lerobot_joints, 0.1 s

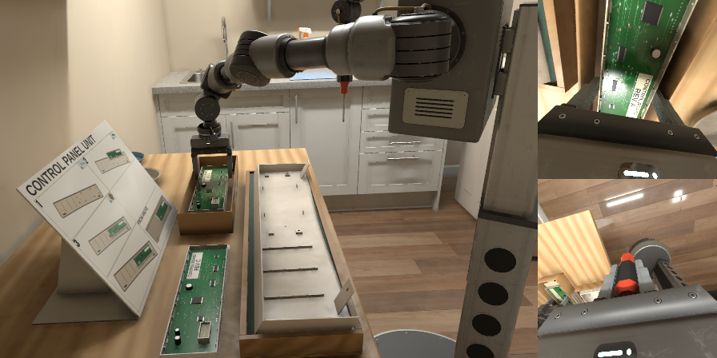R joints 135 43 -127 129 -68 22 46, 419 -310 280, -1 -1 -100, -84 -54 1, 28. L joints 87 -6 -129 36 -63 29 82, 662 113 44, -1 0 -100, 84 54 -1, 88. Torso joints 774. Base. Camera -97 1034 516, 48 -79 -38, -86 -51 -3
{"right_j1.pos": 134.6, "right_j2.pos": 43.4, "right_j3.pos": -126.9, "right_j4.pos": 128.8, "right_j5.pos": -68.2, "right_j6.pos": 22.2, "right_j7.pos": 46.5, "right_grip.pos": 26, "left_j1.pos": 87.0, "left_j2.pos": -6.1, "left_j3.pos": -128.9, "left_j4.pos": 35.5, "left_j5.pos": -62.8, "left_j6.pos": 28.9, "left_j7.pos": 82.5, "left_grip.pos": 80, "t1.pos": 773.7, "forward.pos": 0.0, "left.pos": 0.0, "turn_left.pos": 0.0}

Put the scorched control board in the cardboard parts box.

{"right_j1.pos": 134.9, "right_j2.pos": 42.9, "right_j3.pos": -127.8, "right_j4.pos": 128.4, "right_j5.pos": -67.5, "right_j6.pos": 22.2, "right_j7.pos": 46.3, "right_grip.pos": 0, "left_j1.pos": 86.7, "left_j2.pos": -7.1, "left_j3.pos": -133.7, "left_j4.pos": 35.1, "left_j5.pos": -59.2, "left_j6.pos": 32.1, "left_j7.pos": 85.3, "left_grip.pos": 71, "t1.pos": 773.9, "forward.pos": 0.0, "left.pos": 0.0, "turn_left.pos": 0.0}
